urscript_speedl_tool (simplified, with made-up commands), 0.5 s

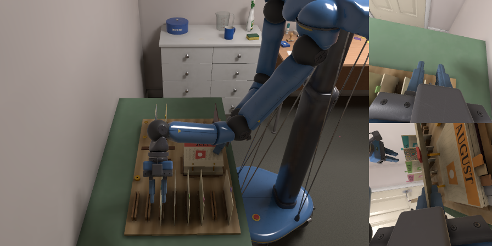R 140 882 916, -52 26 -81, 0 95 31, 6. L -86 783 593, 1 71 -71, -100 0 -1, 26. Base. Camera 973, 0 62 79, 100 0 0

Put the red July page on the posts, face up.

right: speedl(in_tool([-0.008, 0.055, 0.016, 0.00, 0.00, 0.00]), a=5)
right: rq_move(254)
left: speedl(in_tool([0.000, 0.000, 0.000, 0.00, 0.00, 0.00]), a=5)
left: rq_move(183)
set_base([0.000, 0.000, 0.000])
